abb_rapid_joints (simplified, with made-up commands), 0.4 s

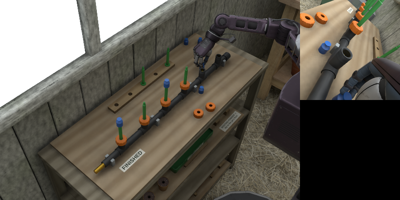R joints 74 50 -76 82 110 -68 -57, 528 -180 941, 1 0 -100, 16 99 0, 8, tips 12 27 105, 20 46 105, 5 50 105, -8 34 52, -17 33 47. Torso joints 663. Base. Camera -67 816 1960, 45 -50 -74, -74 -67 1
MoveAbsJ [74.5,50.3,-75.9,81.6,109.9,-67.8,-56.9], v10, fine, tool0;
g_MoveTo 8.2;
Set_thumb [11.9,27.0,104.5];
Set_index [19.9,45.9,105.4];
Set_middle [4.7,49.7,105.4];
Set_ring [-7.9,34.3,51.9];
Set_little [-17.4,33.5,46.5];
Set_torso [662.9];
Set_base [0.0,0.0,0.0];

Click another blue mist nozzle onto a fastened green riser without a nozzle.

MoveAbsJ [81.8,44.0,-73.5,82.4,109.0,-70.7,-47.0], v300, fine, tool0;
g_MoveTo 0.0;
Set_thumb [13.3,36.9,101.8];
Set_index [18.8,40.6,103.4];
Set_middle [4.7,44.8,103.2];
Set_ring [-8.4,34.3,50.2];
Set_little [-17.4,33.7,44.3];
Set_torso [664.3];
